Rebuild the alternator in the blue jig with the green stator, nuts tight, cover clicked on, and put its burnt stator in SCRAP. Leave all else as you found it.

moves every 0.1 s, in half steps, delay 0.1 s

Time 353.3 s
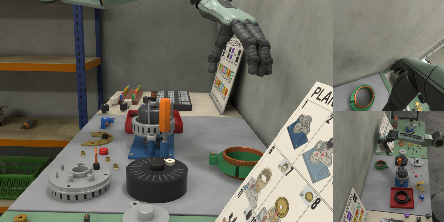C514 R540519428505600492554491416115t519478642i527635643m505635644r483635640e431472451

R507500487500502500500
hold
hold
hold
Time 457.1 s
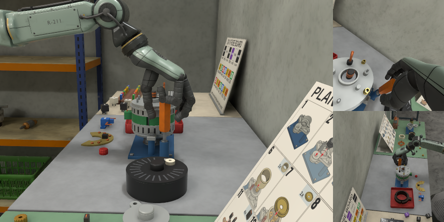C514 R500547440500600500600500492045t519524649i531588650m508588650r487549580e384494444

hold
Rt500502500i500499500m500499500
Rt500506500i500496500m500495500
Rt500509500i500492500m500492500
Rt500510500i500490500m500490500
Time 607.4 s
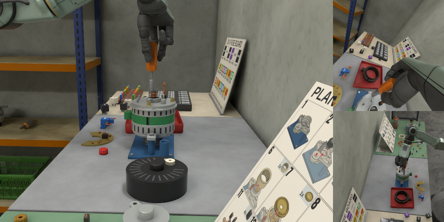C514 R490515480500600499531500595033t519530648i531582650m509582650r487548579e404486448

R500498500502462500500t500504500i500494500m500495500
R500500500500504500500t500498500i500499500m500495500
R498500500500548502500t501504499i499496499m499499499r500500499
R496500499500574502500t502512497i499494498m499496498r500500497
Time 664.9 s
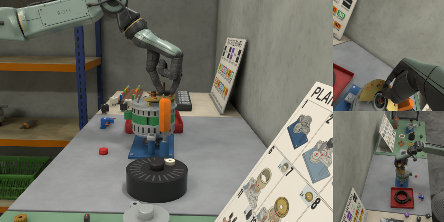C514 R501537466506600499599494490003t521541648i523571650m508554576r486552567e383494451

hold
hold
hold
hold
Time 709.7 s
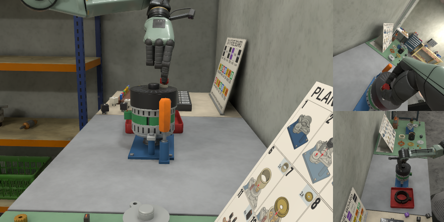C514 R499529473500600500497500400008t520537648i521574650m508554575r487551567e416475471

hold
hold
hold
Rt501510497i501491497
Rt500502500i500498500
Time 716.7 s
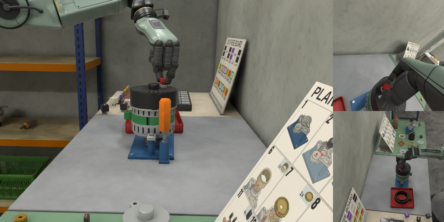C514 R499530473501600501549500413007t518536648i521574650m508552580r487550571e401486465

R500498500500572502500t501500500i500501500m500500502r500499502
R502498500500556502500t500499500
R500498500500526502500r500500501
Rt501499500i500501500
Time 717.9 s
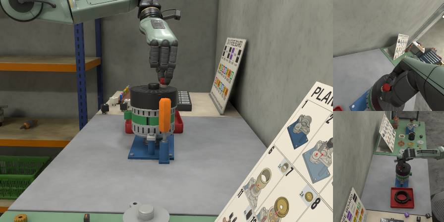C514 R499530473500600500538500408015t519532648i520580650m508552585r487548577e405483467

R502502500502428498500m500500503
R500502500502428498500
R498500500500428498500
R498500500500430498500t501500501
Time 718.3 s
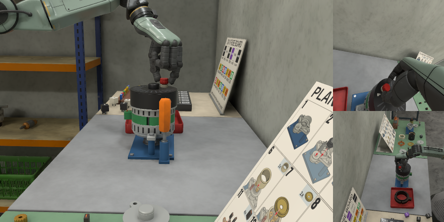C514 R499530473500600500581500442015t519532648i520581650m508552589r487548579e393490460

R500500500502432500500t500501501i500496500
R502500500502434500500t500504500i500495500
R502500500502442498500t500506500i500494500
R500500500502464498500t500501500i500498500
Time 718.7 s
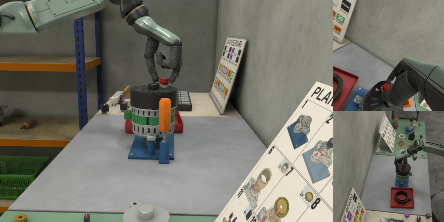C514 R499530473499600500600500490013t519534649i520578650m508552589r487548580e387493454

R500502500500492500500t501504499i501495499m500500499r500500499
R500502500500526500500t501510497i502489497m500500496r500500497
R500500500500552500500t501515496i503485495r500500496
R500500502500564500500i502486495m500500496r500500496
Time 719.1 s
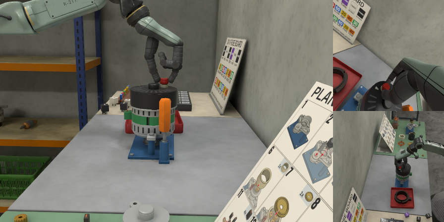C514 R499530473500600500600500498008t520537648i521575650m508552588r487548578e387493453

R500500502500566500500t502514496i502485495m500500496r500500497
R500500500500568500500m500500496r500500497
R500500500500572500500i502486496m500500496r500501497
R500500502500574502500
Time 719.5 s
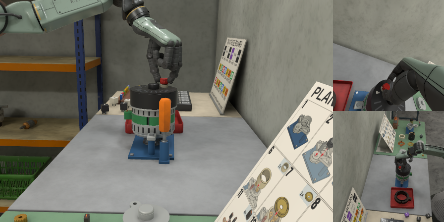C514 R499530473500600501587500451007t518537648i521574650m508553582r487548574e390491458

R500500500498574502500t503515496m500500496r500501497
R502500500498574502500
R502498500500574502500t503514496r500501497
R502500500500572502500t502507498i501494498r500500499
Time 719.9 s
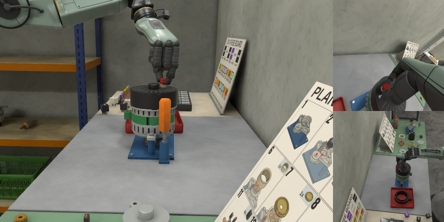C514 R499530473501600500548500412007t518537648i521574650m508553578r487550570e402485466

R502500500500572502500t501500500i500501500m500500502r500500502
R500498500500554502500t501500500
R500498498500526502500t501499500
R500500498500508500500i500501500
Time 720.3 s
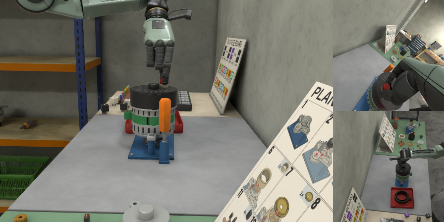C514 R499530473500600500500500400009t518536648i521576650m508553579r487550571e415475471

R500500500500502500500t501499500
R500500500500482500500t501497500i499503500
R502500500500452500500
R500502500500434500500m500500502r500499502
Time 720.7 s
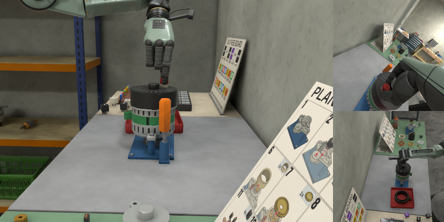C514 R499530473501600500502500400012t518534648i521577650m508553579r487550571e415476471

R498498500500428500500t501500500i500501500m500500506r500499505
R496498499500426500500t501500500m500500506r500499506
R498500500500428500500m500500506r500500505
R500502498500428498500i499501500m500499504r500500503
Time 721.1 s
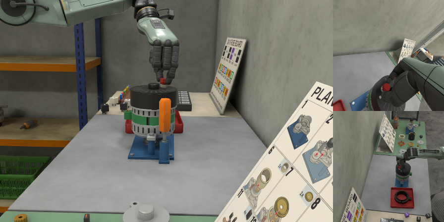C514 R499530473499600500552500415015t519532648i521580650m508552584r487549576e401486465

R502502500500428498500m500500503r500500502
R500500500500430498500
R498500500502430498500m500501501
R498500500502432500500t500503500i500496500
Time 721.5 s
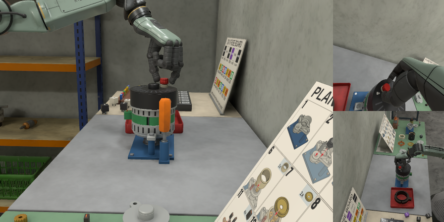C514 R499530473500600499589500454015t519532648i520581650m508552589r487549579e390491458

R500500500502434500500t500504500i500495500
R502500500502444498500t500504500i501494500
R502500500502468498500t500503500i500499500
R500502500500496500500t500499500i500498499
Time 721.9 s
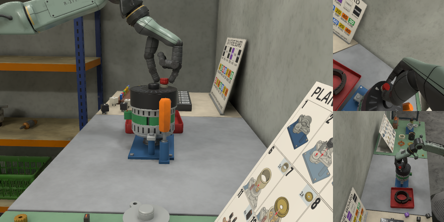C514 R499530473500600500600500501010t519535648i520577650m508552589r487549579e387493453

R500502500500528500500t501505499i501493498m500500499r500500499
R500500500500552500500t501511497i502487496m500500496r500500496
R500500502500564500500t501514496i502485496
R500500502500568500500m500500496r500500496
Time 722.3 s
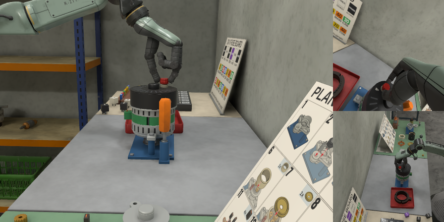C514 R499530473500600500599500485008t519536648i521575650m508553588r487549578e387493454

R500500502500568500500t503513496i502486496m500500496r500500497
R500500500500570502500m500500496r500500497
R500500500500574502500m500500496r500501497
R500500502498574502500m500500496r500501497
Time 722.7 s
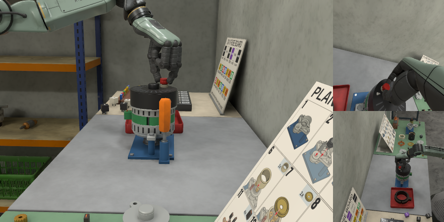C514 R499530473500600501579500438008t518537648i521574650m508553582r487549573e393490460

R500498502498574502500
R502498500500574502500t503513497i502488497m500500498r500501497
R502500500500574502500t502506499i501495499m500500499r500500499
R500498500500572502500t501500500i500501500m500500502r500500502
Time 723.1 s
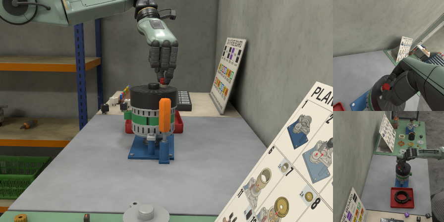C514 R499530473500600501534500406008t518536648i521574650m509553578r487550570e405483467

R500498500500552502500t501500500m500500502
Rt501499500
R500498500500506500500i500501500
Rt501498500i500502500
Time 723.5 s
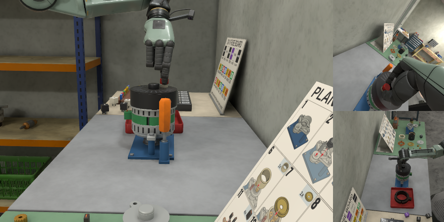C514 R499530473500600500498500400011t518535648i521576650m509553580r487550571e416475471

Ri499502500
hold
Ri499502500m500499504r500499503
R500502500i500502500m499499506r500499506
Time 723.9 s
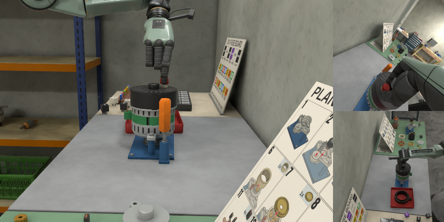C514 R499530473500600500497500400013t519533648i520578650m509553580r487550571e416475471

R500502500t501499500i500502500m499500506r500499506
R500502500m500501505r500499504
Rm500500503r500500502
Rm500500503
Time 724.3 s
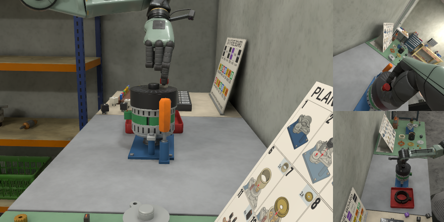C514 R499530473500600500497500400015t519532648i521580650m508552587r487548578e416475471

Rr500500501
R500500500500490500500
R500500500500464500500
R498500500500442500500
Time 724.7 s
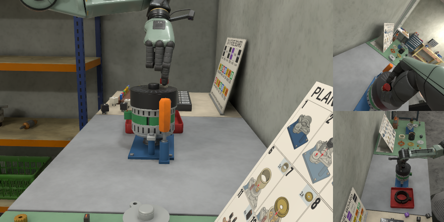C514 R499530473500600500500500400015t519532648i520580650m508552590r487548579e415475471

R498498500500432500500
R498498500500428498500
R500500500500428498500
R500502498500428498500
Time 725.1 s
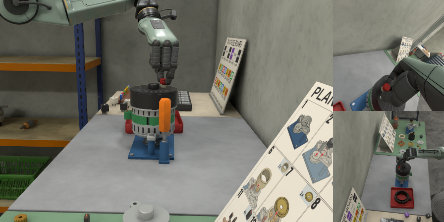C514 R499530473500600500547501412015t519532648i520580650m508552590r487548579e402485466

R500502500500428498500
R500500500500428498500
R500500500500430500500
R500500500500432500500t500501501i500498500
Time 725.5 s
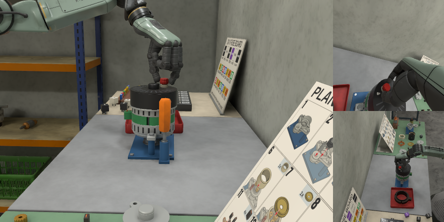C514 R499530473500600500587500450015t519532648i521580650m508552590r487548579e391491458

R500500500502434498500t500503501i500495500
R500502498502438498500t500504500i500495500
R500500498502458500500t500506500i500495500
R500500500502482500500t500504499i501496499m500500499
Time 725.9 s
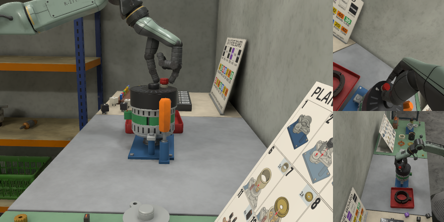C514 R499530473500600499600500498011t520535649i521577650m508552590r487548579e387493453

R500502502502516500500t500509497i501491497m500500497r500501497
R500502500500546500500t501514495i502486495m500500496r500500496
R500500502500560500500t501514496i502486496m500500496
R500498502500566500500t502514496i502486496m500500496r500500497
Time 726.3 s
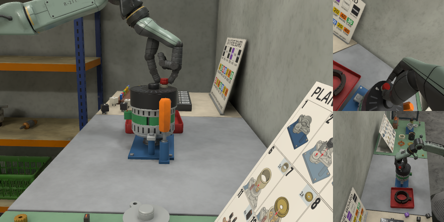C514 R499530473500600500599500490007t519537648i521575650m508552587r487549577e387493453

R500498500500568500500m500500496r500500497
R500500500498570500500m500500496r500500497
R500498500498572502500m500500496r500501497
R500498500500574502500t503514496m500500496r500501497
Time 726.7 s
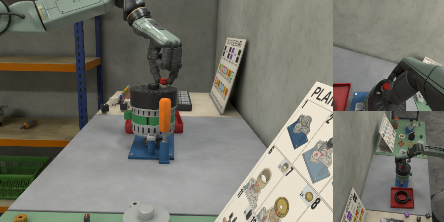C514 R499530473501600501582500442007t518537648i521574650m508553582r487549573e392491459

R502500500500572502500
R502498500500572502500m500501497r500501497
R502498500500572502500t502509498i501492498m500500499r500501499
R502498500498572502500t500502500i500499500m500500501r500500501
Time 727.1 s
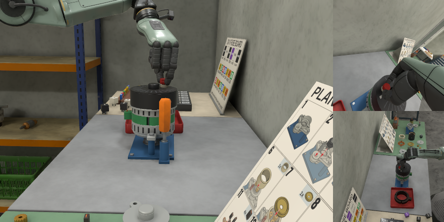C514 R499530473500600501539501408008t518537648i521574650m508553578r487550570e404484467

R502498500498562502500t501500500i500501500
R500498500500534502500t501500500
R500500500502512500500t501499500i500500499
Ri500501500
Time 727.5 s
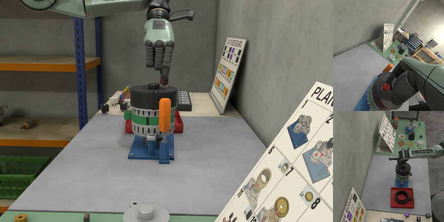C514 R499530473500600499497500400010t517535648i521576650m508553578r487550570e416475472

R500498500500490500500t501497500i499503500
R500500500500460502500t502497500
R500502500500436502500m500500501r500500501
R498500498500428500500t501500500i500501500m500499506r500499505
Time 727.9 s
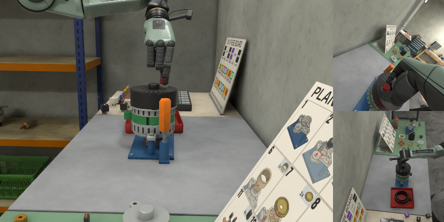C514 R499530473500600500510500400014t518533648i520578650m508553578r487550570e413477470

R498498500500428498500i500501500r500499506
R498500500500428498500m500501505r500499506
R500502500500428498500m500501504r500500504
R500502500500428498500t500499500r500500503
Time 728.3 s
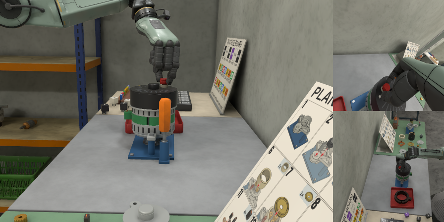C514 R499530473500600500560500420015t519533648i520580650m508552584r487549577e399487464

R500500500500428500500m499500503
R498500500502430500500
R500500498502432498500t500502500i500498500m500500502
R500500498502434498500t500504500i500495500
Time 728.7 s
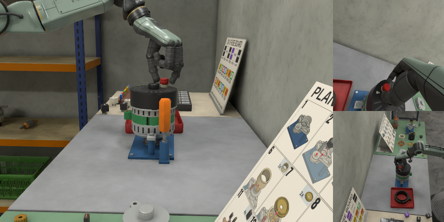C514 R499530473499600500593500463016t519532648i520580650m508553588r487549580e389492457

R500500500502438498500t500504500
R500500500502460498500t500504500i500496500
R500502500500486500500t500501500i500499500
R500502502500520500500t501504499i501494498m500500499r500500499
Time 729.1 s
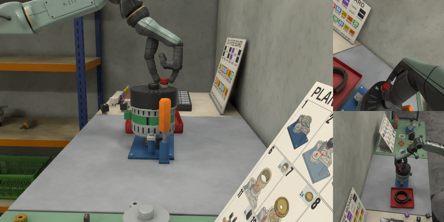C514 R499530473501600500600499505010t519536649i521576650m508553589r487549580e387493452

R500500502500548500500t501509497i502488496m500500496r500500496
R500500502500562500500t501514496i502485495
R500500502500566500500i502486496m500500496r500500496
R500500502500568500500m500500496r500500497
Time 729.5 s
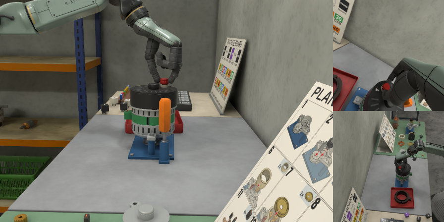C514 R499530473500600500597500476008t518537648i521575650m508553586r487549576e387493455

R500500500500572502500t503513496m500500496r500500497
R500500500500574502500m500500496r500501497
R502500502500574500500m500500496r500501497
R502500502498574500500
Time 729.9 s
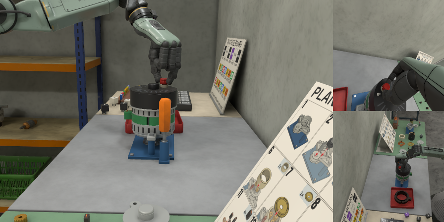C514 R499530473500600501572501431008t518537648i521574650m508553581r487549572e395489461

R502498500498574502500t504513497m500500497r500501497
R502498500500574502500t502507498i501493498m500500499r500500499
R502498500500574502500t500501500i500499500m500500501r500500501
R502498500500560502500t499500500i500501500m500500502
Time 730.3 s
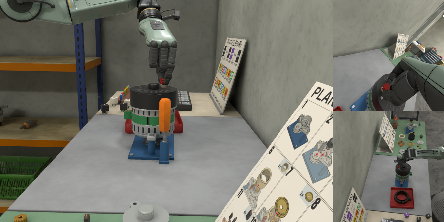C514 R499530473501600501525500403008t518536648i521574650m508553577r487550569e408481469

R500498500500530502500t500499500
R500498500500510500500i500501500
Rt502499500
Rt502499500i500502500
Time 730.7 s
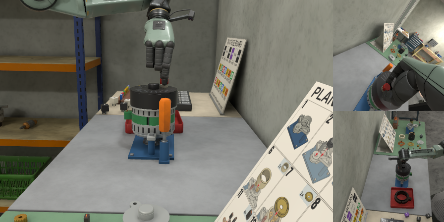C514 R499530473500600500497500400011t517535648i521576650m509553579r487550571e416475471

R500500500500486500500t501499500
R500500500500460500500m500500502r500499502
R498502500500438500500i499502500m500499506r500499505
R498500500500430500500t501499500m500499506r500499506
